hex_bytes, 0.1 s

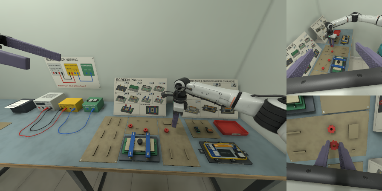R 192 435 438, 0 100 0, 28 0 96, 26. L -268 35 269, 89 38 24, 27 -3 -96, 128. Base. Camera 506, 0 48 88, 100 0 0

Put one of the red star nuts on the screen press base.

8B17777CC7F88045DCD52800800800800800800000800800800
